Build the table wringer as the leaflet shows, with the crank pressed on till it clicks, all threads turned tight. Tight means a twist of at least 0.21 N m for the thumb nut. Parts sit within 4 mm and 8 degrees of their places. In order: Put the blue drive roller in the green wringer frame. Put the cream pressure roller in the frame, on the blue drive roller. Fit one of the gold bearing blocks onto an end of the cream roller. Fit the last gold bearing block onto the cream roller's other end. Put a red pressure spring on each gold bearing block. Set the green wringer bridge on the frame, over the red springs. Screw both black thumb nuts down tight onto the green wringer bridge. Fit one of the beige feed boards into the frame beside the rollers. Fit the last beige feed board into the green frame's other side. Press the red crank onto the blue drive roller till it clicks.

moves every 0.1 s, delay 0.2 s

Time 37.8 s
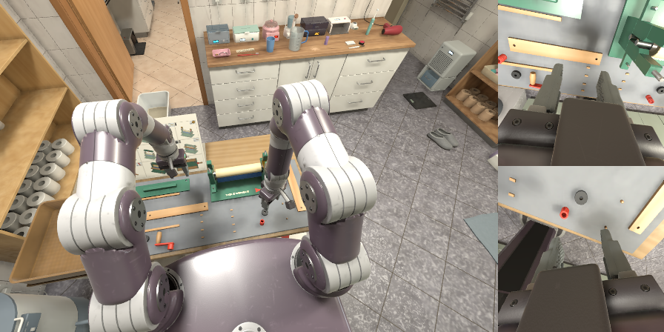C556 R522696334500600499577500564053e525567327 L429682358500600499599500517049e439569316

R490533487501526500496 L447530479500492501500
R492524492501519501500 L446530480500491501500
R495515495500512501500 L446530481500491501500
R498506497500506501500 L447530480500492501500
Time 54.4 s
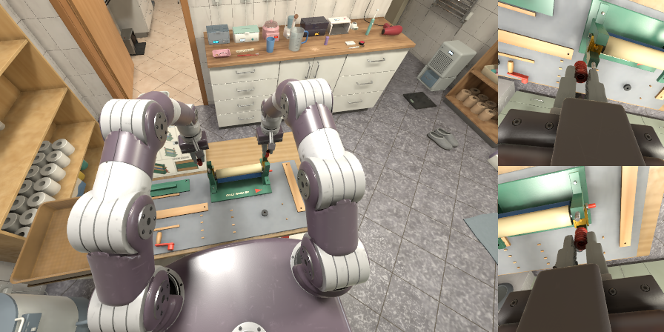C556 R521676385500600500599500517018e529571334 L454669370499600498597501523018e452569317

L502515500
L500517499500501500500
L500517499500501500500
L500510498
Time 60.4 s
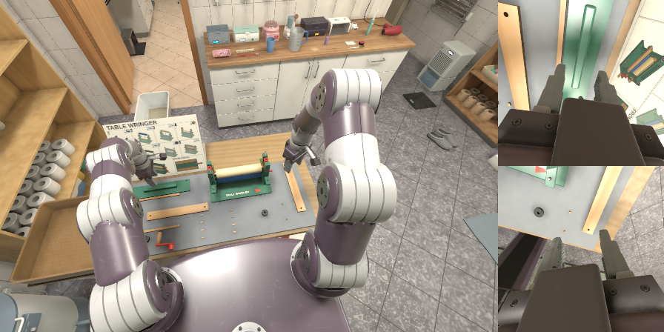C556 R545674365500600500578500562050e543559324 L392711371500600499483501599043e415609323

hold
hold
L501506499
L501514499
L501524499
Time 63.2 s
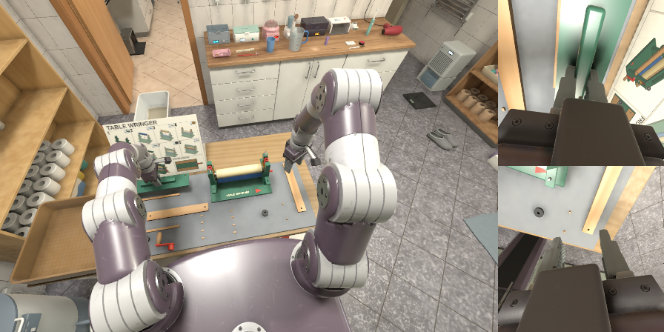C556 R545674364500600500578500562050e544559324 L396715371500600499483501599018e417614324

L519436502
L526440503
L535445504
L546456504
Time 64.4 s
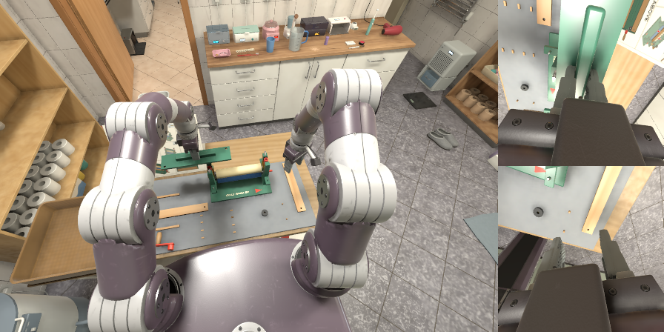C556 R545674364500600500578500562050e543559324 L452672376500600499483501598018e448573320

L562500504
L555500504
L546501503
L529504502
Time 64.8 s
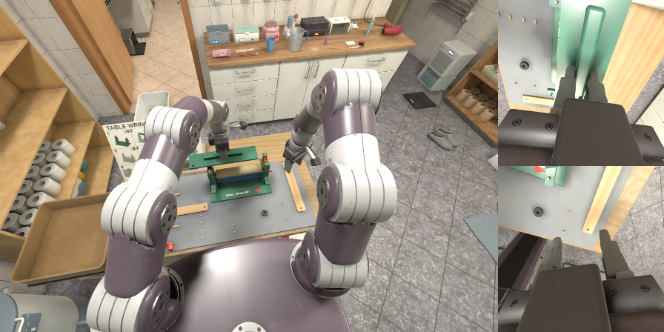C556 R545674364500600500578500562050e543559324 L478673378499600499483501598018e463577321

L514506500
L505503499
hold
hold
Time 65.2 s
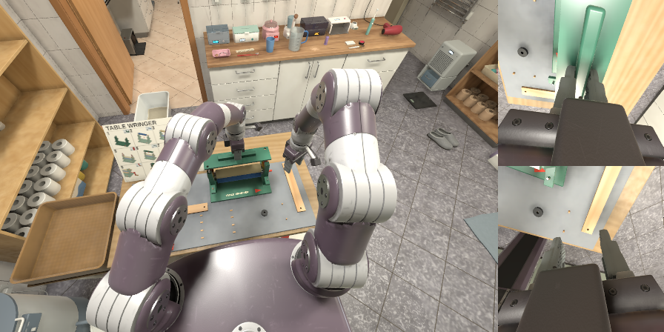C556 R544674364500600500578500562050e542559324 L489676378500600499483501599018e470583322

hold
hold
L499497499
L498497499
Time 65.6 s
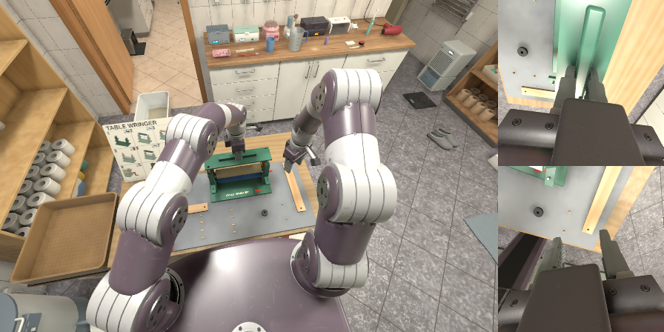C556 R545674364500600500578500562050e543559324 L490677378500600499483501599018e471583322

L497497499
hold
hold
hold
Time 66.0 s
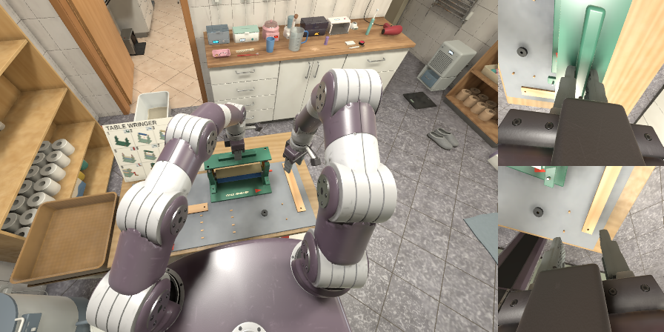C556 R545674364500600500578500562050e543559324 L489677379500600499483501599018e471583322

L500500497
L500502496500501500500
L500504497
L499504498
L499506498
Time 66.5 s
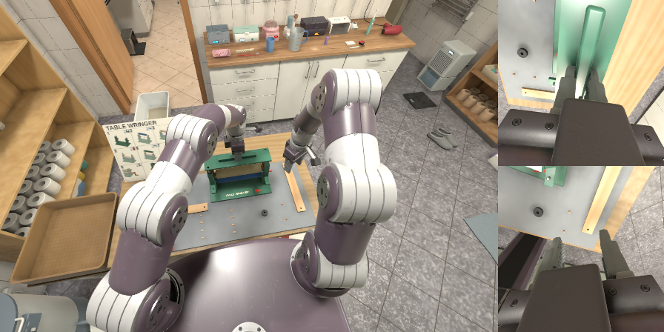C556 R545674364500600500578500562050e543559324 L489678378500600499484501599018e471584322

L499507498
L499508498
L499508498
L499504498
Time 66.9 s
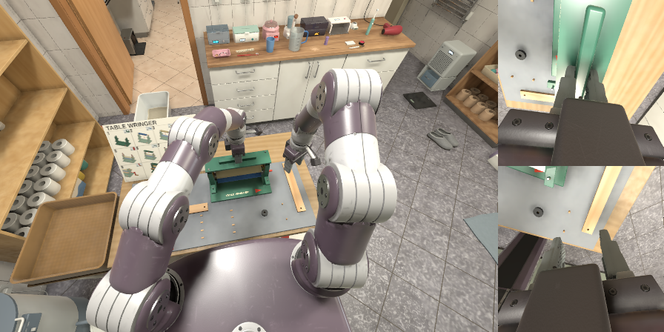C556 R545674364500600500578500562050e543559324 L489682378500600499484501599018e471586323

hold
hold
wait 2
L499499498500500500514
hold
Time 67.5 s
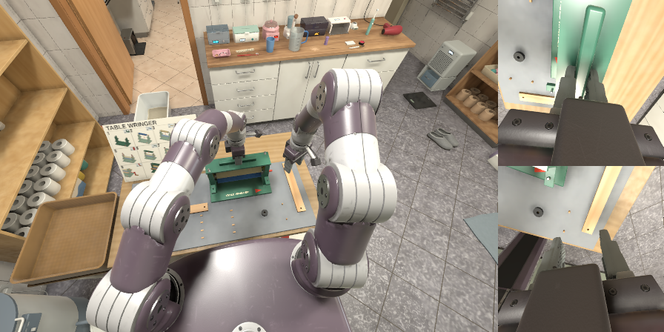C556 R545674364500600500578500562050e543559324 L489684378500600499484501599018e471588324

hold
hold
R497503497500498500500 L499495499
R494509494500493500500 L499485499
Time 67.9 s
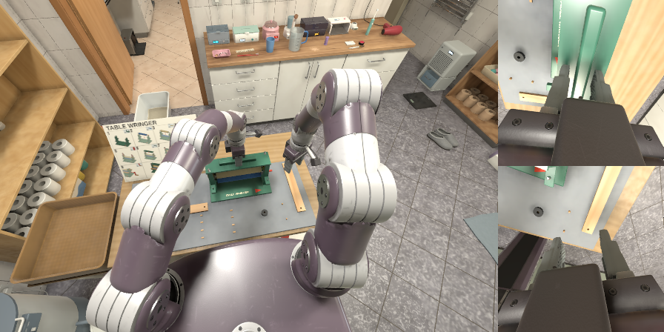C556 R545674365500600500578500562050e543559324 L489684378500600499484501599032e472588324

R489519488500487500500 L493477494500497500500
R482530482500480500500 L483474488500492500503
R477540477501474500500 L470475480500487500504
R473546473501469500500 L459477472499482500500
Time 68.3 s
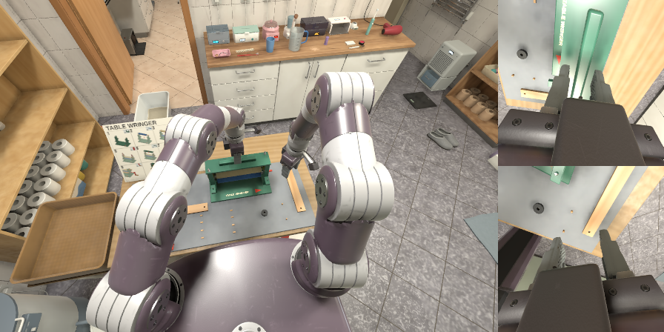C556 R541681361500600499568500573050e541562325 L487678377500600499480501598032e470584322

R471549471500467500500 L453488467499479500500
R471551471500466500500 L450505465500478500500
R473549473501468500500 L450519465499478500504
R476543476501472501500 L451526465499478501500
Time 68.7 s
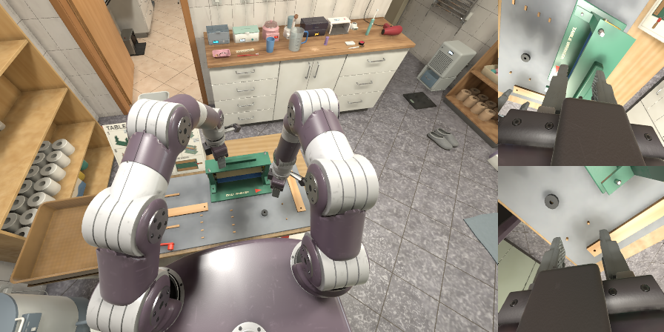C556 R530702350501600499528501596050e533575332 L470671365500600499454501589036e462568316

R481534481501477501500 L452529465499478501500
R488523486501484501500e488523493 L453529466500478501500e485504500
R493512491500491500500e494513493 L453529465500479501503e470511502
R497504495500497500500 L452529465500479500500e465513501
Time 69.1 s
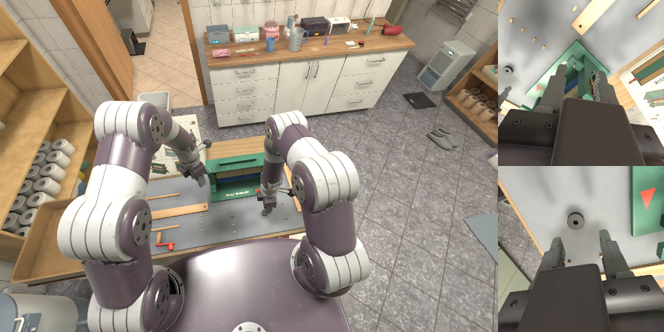C556 R520719342500600500489500599050e523591334 L449683351501600499428501569040e450567313

L452529465500478500500e463516501
L452530465500478501500
R501499499 L452530466500479501504
R501499499 L452529465500479501500
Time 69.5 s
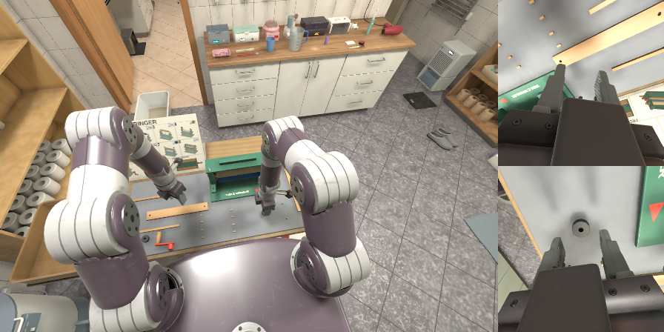C556 R519720340500600500484500599050e521594332 L429694337501600499410502543043e436571314

L453529465500479501500
L453529465500478501500
L454528466500479501503
L459525469500482501500
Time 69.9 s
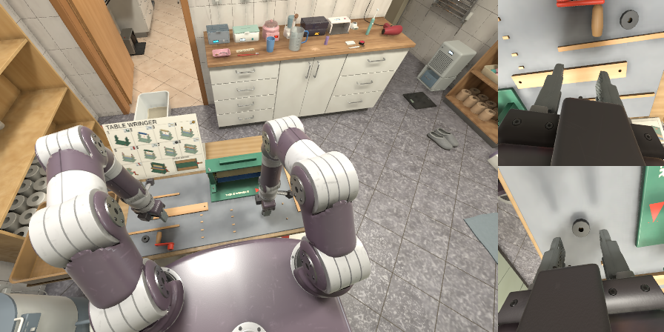C556 R519720340500600500484500599050e522594332 L408708322501600499401502512047e417581311

L467521474500485501500
L477514481500489501500
L487507489500494501500
hold
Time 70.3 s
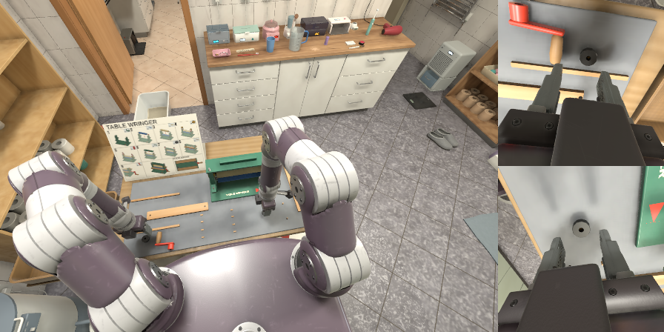C556 R520720340500600500484500599050e522594332 L392718311502600499401501486050e401591303

L500500499
hold
hold
hold
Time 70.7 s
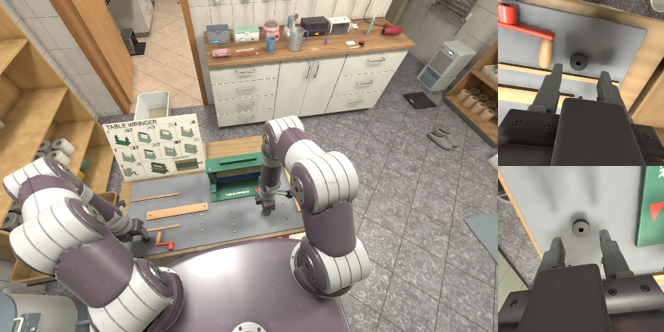C556 R519720340500600500484500599050e522594332 L390719309501600499401501483050e398593301

hold
L502499499
hold
L502499500
hold
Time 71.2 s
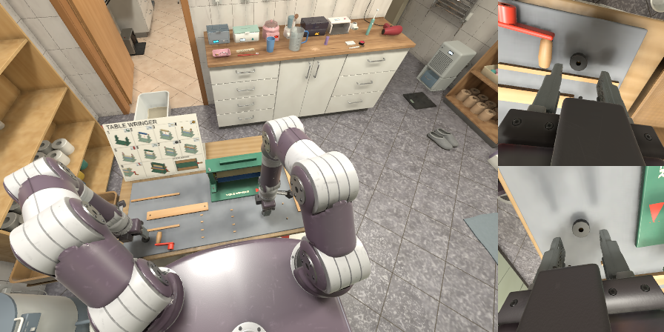C556 R519720340500600500484500599050e522594332 L390719309501600499401501483050e398594301

hold
R502506499 L501506500
R502514499 L502514501
R503522499 L502521501
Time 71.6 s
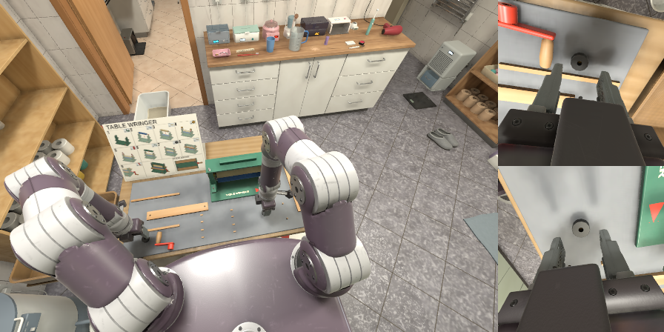C556 R519720340500600500484500599050e522594332 L390719310501600499401501483050e398594302

R503525499 L502525501
R502520499 L502521500501499501500
R501512499 L501512499
R501505499 L501504499
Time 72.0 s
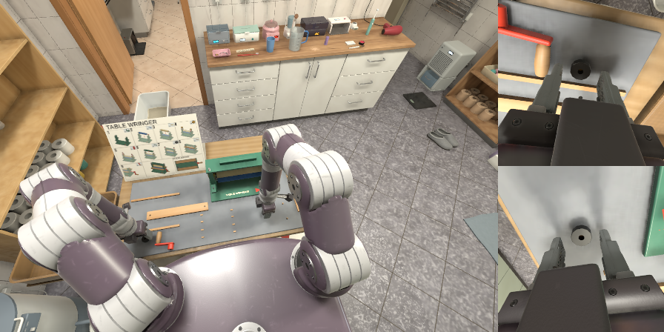C556 R520729340500600499484501599050e522603333 L390728310501600499401501483050e397602303

L501500499
R501499499
R501499499500499500460 L501499499500500500460
R501499499500499500460 L501499499500500500460
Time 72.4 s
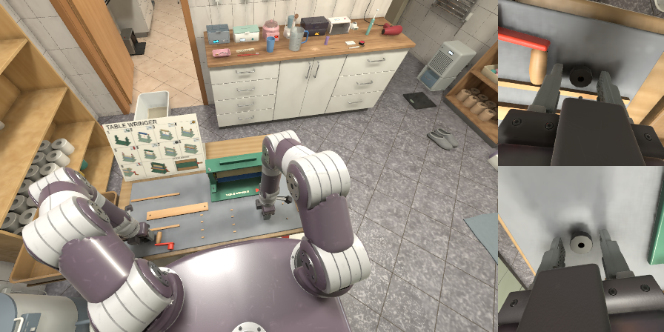C556 R520733340500600500484500599050e522606332 L390732310500600500402500482050e397606303

R501499499500500500460 L501499499500500500468
R501500499500500500490
R501500499500500500490
R501499499500500500490
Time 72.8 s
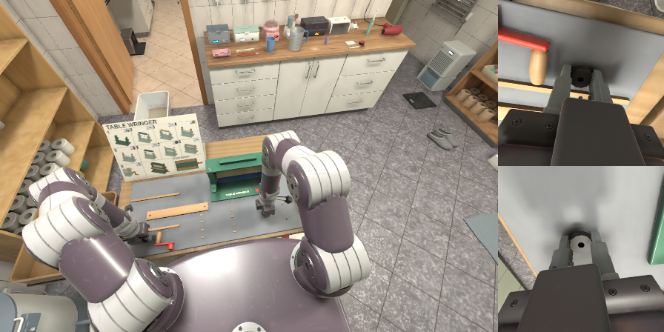C556 R520733340500600499483501599028e522606332 L390732310500600500402500482028e397606303

hold
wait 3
R501490500 L501490500
R501478502501498500500 L503481502500501500500e508484498
R501466508501491500500 L512475508500503500500
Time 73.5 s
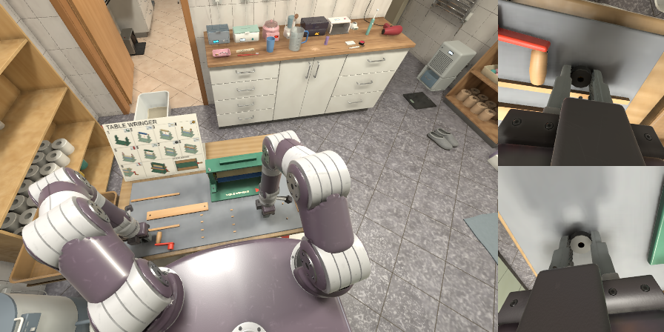C556 R520732340500600499483501599028e522606332 L390732310500600500402500482028e397606303

R501459514500484500500 L521475515500506500500
R501463515499484500500 L522479516499506500500
R501472513499488500500 L519483514499505500500
R500476511499489500500 L517485513500505500500
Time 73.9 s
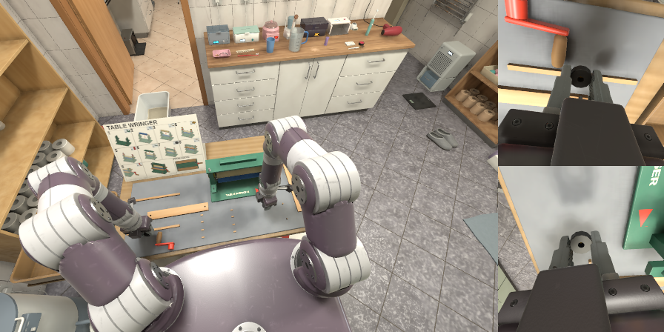C556 R520718345500600501468499595028e523594333 L396722315500600500401500488028e403598305

R500476510500489500500 L517486512500505500500
R500474511500488500500 L519484513500505500500
R501461516500482500500 L528476520500507499500
R501448523500476500500 L537468528500510499500
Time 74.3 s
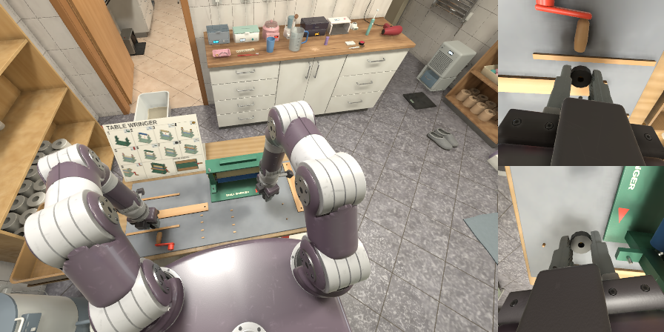C556 R520707350500600500452500588028e524583332 L403716321499600499400499496028e411591308

R501444528500473500500 L542465532500512500500
R500447533500472501500 L543464532500512499500
R500460543499471501500 L542464533500511499500
R499476551499471500500 L542464533500511499500
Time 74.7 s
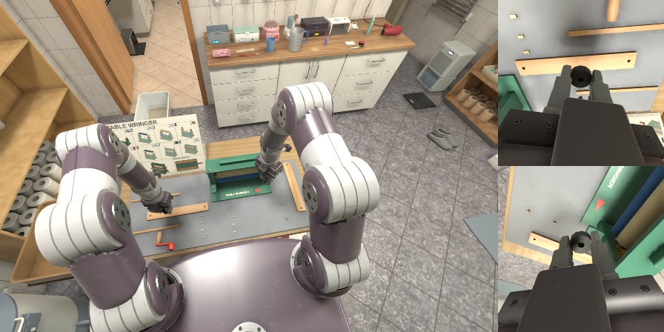C556 R520685361500600501424500565028e527569327 L419703333499600499401499511028e425581313

R499489551500476500500 L542465533500512499500
R499497543501481500500 L542465533500512499500
R499504528502488500500 L542464533500512499500
R500508513502494500500 L541467531500511499500
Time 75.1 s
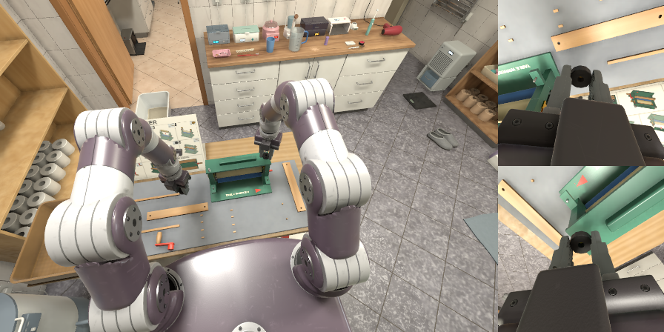C556 R520676382500600499405500530028e529569332 L437687347499600499404499528028e440571313

R500505504 L538478528500510499500
L533490524500508499500
R500500499500500500500 L522502517500505499500
L511508509501503500500
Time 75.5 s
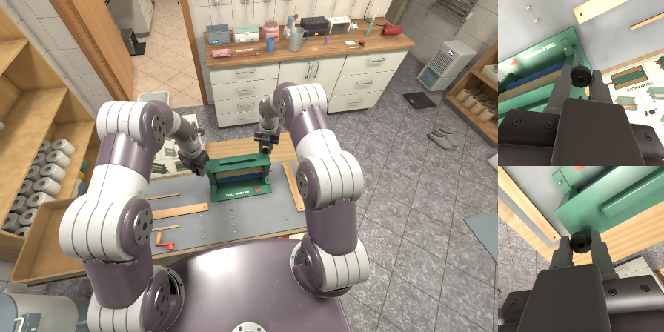C556 R519678388500600500402500522028e529575336 L454676360499600499410500543028e451567314

L503506503
R499499498 L500501500
hold
hold
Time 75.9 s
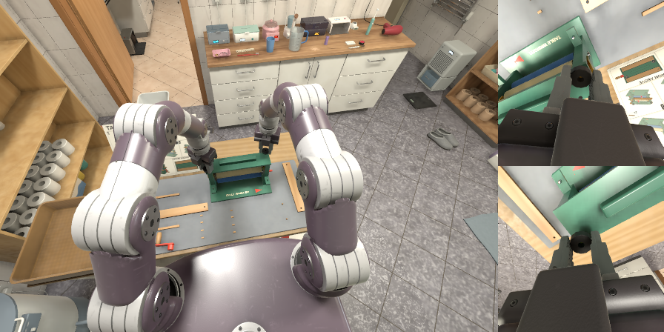C556 R520679388500600500402500522028e529575335 L459678364499600499412500547028e455571316

hold
hold
L499499499
R499499499
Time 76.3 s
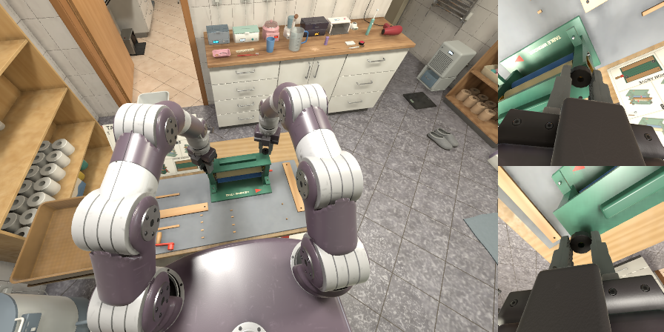C556 R519678388500600500402500522028e529575336 L459678364499600499412500547028e454571317

L499499499
hold
hold
R501499504 L502500503500500499500
R502500509501500500500 L504501506
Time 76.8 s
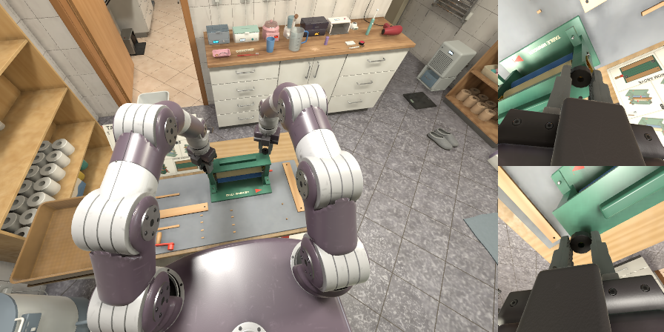C556 R519679388500600500402500522028e529575336 L458678364499600499412500547028e454571317

R502502507 L503503505
R501503503 L502504502
R500504500 L501504499
R499504498 L500504498
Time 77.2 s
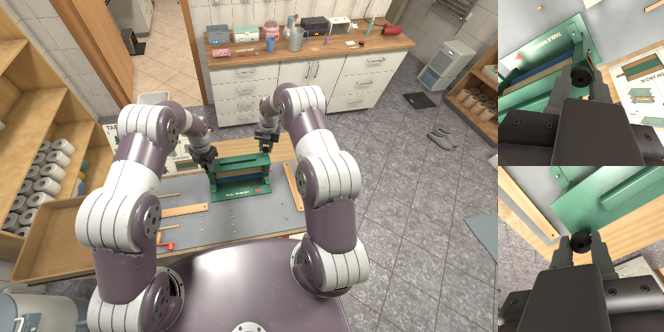C556 R520679390500600500402500522028e529577337 L459679367500600499412501547028e455573318

R499505498 L499505498
R500506499 L500506498
hold
R500500499
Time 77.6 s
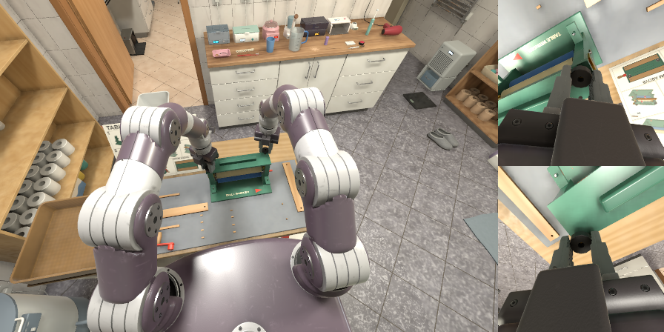C556 R520681391500600501402500522028e529579338 L460681367500600499412500547028e455574319

R500499499501499500500
hold
hold
R500499499500523500500 L500501498500522500500
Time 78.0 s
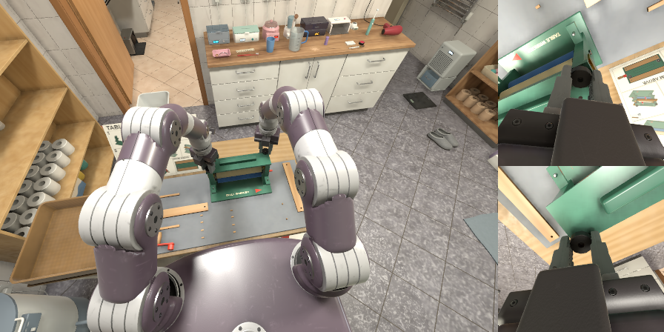C556 R520683391500600501402500521028e529580338 L460682367500600499411500547027e455575319

R500499499500545500500 L500501498500545500500
R500499499501552501500 L500501498499553500500
R500499499501552501500 L500501498499553500500
R500499499500553501500 L500501498500554500500
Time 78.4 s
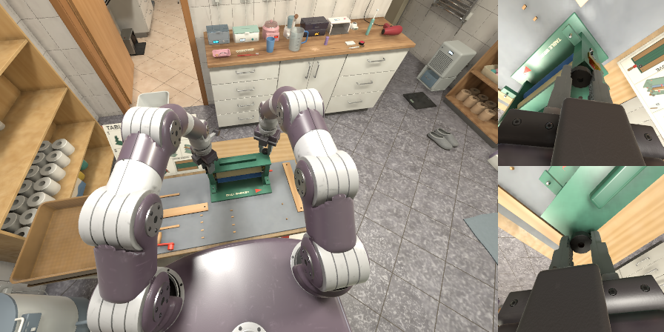C556 R520683391500600501415500552028e529580338 L460682367500600499431500573027e455575319

R499499500501553501500 L500501498500554500500
R499499500501553501500 L500501498499553500500
R499499500501553501500 L500501498499554500500
R499499500501553501500 L500501498499554500500
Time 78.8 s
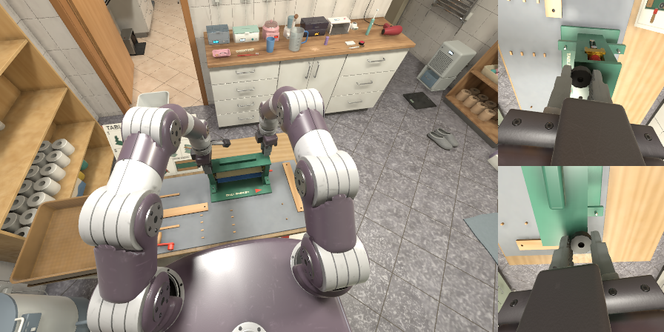C556 R520683391500600501478499598028e529580338 L460682367500600500505500600027e455575319

R499499500501553501500 L500501498499554500500
R499499501501553501500 L500501497499553500500
R500499501500553501500 L500501497499553500500
R500499501501553501500 L500501497499554500500
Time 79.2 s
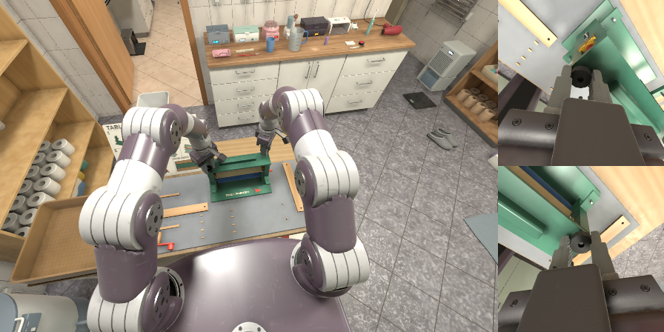C556 R520683391500600501555499583028e529580338 L460682367500600499576500566027e455575319

R500499501501553500500 L500501497500554500500
R500499501501553500500 L500501497500553500500
R500499501501553501500 L499501497499554501500
R500499501501552501500 L499501497499554501500
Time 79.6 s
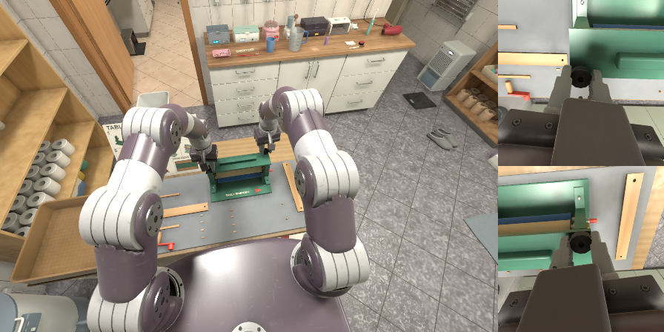C556 R520683391500600501598500518028e529580338 L460682367501600500600499491027e455575319

R501499501501552501500 L499501497500553501500
R501499501501553500500 L499501497500553500500
R501499501501553500500 L499501497500554500500
R500499500501553501500 L499501498500554501500
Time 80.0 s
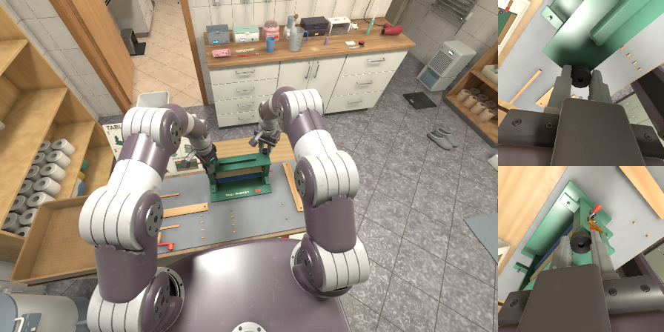C556 R520683391500600500581500442028e529580338 L460682367501600499563499422027e455575319

R500499500501553501500 L499501498500554501500
R500499500501553500500 L499501498500553500500
R500499500501553500500 L499501498500553500500
R500499500501553500500 L499501498500554500500
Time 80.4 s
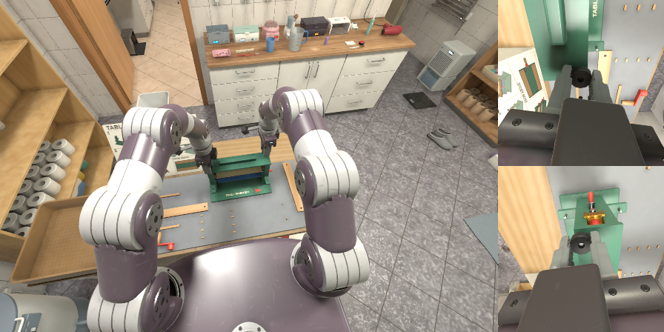C556 R520683391500600501514501401027e529580338 L460682367500600499486499401027e455575319

R500499500501553500500 L499501498500554500500
R500499500501552501500 L499501498500553500500
R500499500501549500500 L499501498500550500500
R500499500501531500500 L499501498500531500500
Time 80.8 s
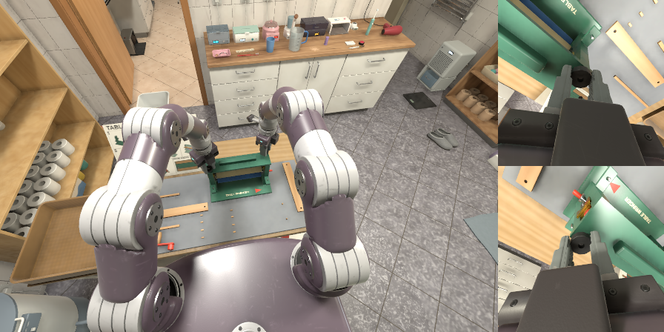C556 R520683391500600501438501422027e528580338 L460682367500600499419500441027e455575320

L499501498500511500500
hold
hold
L500499499
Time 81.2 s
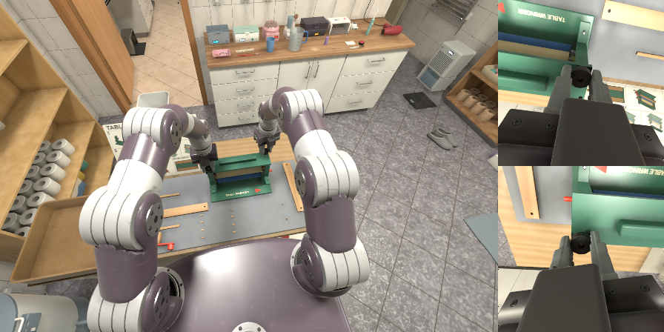C556 R520683391500600501409501459027e528580338 L460682367500600499401500485027e455575319

hold
hold
hold
R500499500500500500510 L500499499500500500510
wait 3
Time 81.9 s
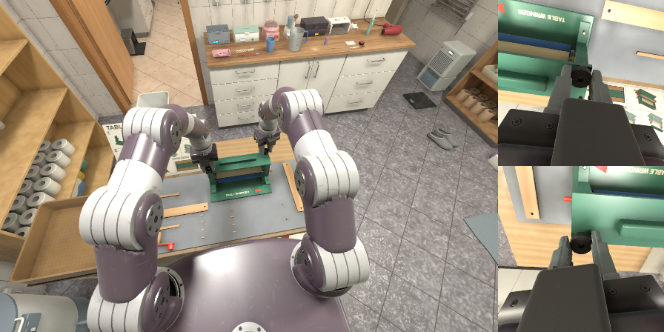C556 R520683391500600501409501459037e529580338 L460682367500600499401500485029e455575319

R500499498500491500500 L499499498500492500500
R500499499500470500500 L499500498500471500500
R500499499500452500500 L499501498500453500500
R500499499500446500500 L500500499500446500500
